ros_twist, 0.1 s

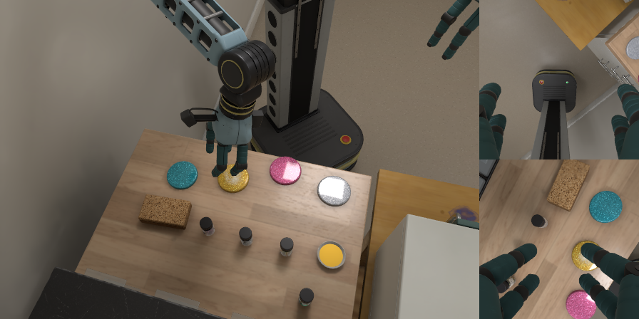R 400 -529 1059, 3 -33 -94, -96 25 -12, 43, tips 19 -29 131, 19 29 131, -19 29 131, -19 -29 131. L 473 -44 1190, 0 0 -100, 0 -100 0, 112, tips 19 66 131, 19 -66 131, -19 -66 131, -19 66 131. Camera 767 -636 1704, -47 18 -87, 48 87 -7

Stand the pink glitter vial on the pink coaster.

right_twist: {linear: {x: 0.026, y: -0.073, z: -0.128}, angular: {x: -0.31, y: 0.22, z: 1.30}}
right_gripper: {position: 0.047}
right_thumb: {thumb_x: 0.000, thumb_y: 0.000, thumb_z: 0.000}
right_index: {index_x: 0.000, index_y: 0.000, index_z: 0.000}
right_middle: {middle_x: 0.000, middle_y: 0.000, middle_z: 0.000}
right_ring: {ring_x: 0.000, ring_y: 0.000, ring_z: 0.000}
left_twist: {linear: {x: 0.000, y: 0.000, z: 0.000}, angular: {x: 0.00, y: 0.00, z: 0.00}}
left_gripper: {position: 0.112}
left_thumb: {thumb_x: 0.000, thumb_y: 0.000, thumb_z: 0.000}
left_index: {index_x: 0.000, index_y: 0.000, index_z: 0.000}
left_middle: {middle_x: 0.000, middle_y: 0.000, middle_z: 0.000}
left_ring: {ring_x: 0.000, ring_y: 0.000, ring_z: 0.000}
